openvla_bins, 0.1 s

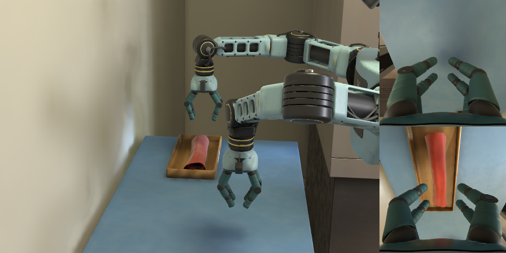R 45 -38 2033, -1 95 31, 99 4 -10, 54, tips 19 -35 131, 19 35 131, -19 35 131, -19 -35 131. L 121 177 1540, 0 95 31, -99 -4 12, 20, tips 18 18 131, 19 -18 131, -19 -18 131, -19 18 131. Base. Camera 754, 0 -95 -31

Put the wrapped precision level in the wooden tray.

done
